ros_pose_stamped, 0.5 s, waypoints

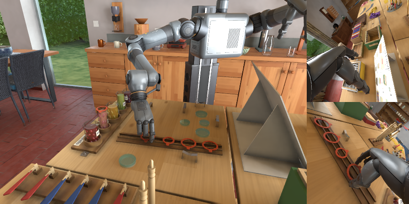R 517 -543 32, 0 0 -100, 100 -1 0, 38, tips 17 6 124, 26 77 125, 6 43 75, -13 40 66. L 589 -44 384, 0 0 -100, -100 0 0, 96, tips 17 13 122, 29 -106 123, 6 -107 125, -18 -107 121. Base. Camera 1136 -673 458, -88 22 -41, 25 97 0
right_pose: {position: {x: 0.5170, y: -0.5428, z: 0.0318}, orientation: {x: -0.710, y: -0.705, z: 0.000, w: 0.000}}
right_gripper: {position: 0.0379}
right_thumb: {thumb_x: 0.0171, thumb_y: 0.0058, thumb_z: 0.1240}
right_index: {index_x: 0.0263, index_y: 0.0770, index_z: 0.1254}
right_middle: {middle_x: 0.0056, middle_y: 0.0434, middle_z: 0.0747}
right_ring: {ring_x: -0.0131, ring_y: 0.0403, ring_z: 0.0664}
left_pose: {position: {x: 0.5888, y: -0.0444, z: 0.3841}, orientation: {x: -0.707, y: 0.707, z: 0.000, w: 0.000}}
left_gripper: {position: 0.0960}
left_thumb: {thumb_x: 0.0169, thumb_y: 0.0126, thumb_z: 0.1220}
left_index: {index_x: 0.0291, index_y: -0.1060, index_z: 0.1235}
left_middle: {middle_x: 0.0056, middle_y: -0.1069, middle_z: 0.1246}
left_ring: {ring_x: -0.0180, ring_y: -0.1070, ring_z: 0.1210}
base: {forward: 0.0000, left: 0.0000, turn_left: 0.000}

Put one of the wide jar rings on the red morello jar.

right_pose: {position: {x: 0.5103, y: -0.5897, z: 0.1022}, orientation: {x: -0.737, y: -0.676, z: 0.000, w: -0.001}}
right_gripper: {position: 0.0347}
right_thumb: {thumb_x: 0.0171, thumb_y: 0.0083, thumb_z: 0.1240}
right_index: {index_x: 0.0262, index_y: 0.0759, index_z: 0.1255}
right_middle: {middle_x: 0.0056, middle_y: 0.0435, middle_z: 0.0737}
right_ring: {ring_x: -0.0131, ring_y: 0.0403, ring_z: 0.0648}
left_pose: {position: {x: 0.5886, y: -0.0444, z: 0.3842}, orientation: {x: -0.707, y: 0.707, z: 0.000, w: 0.000}}
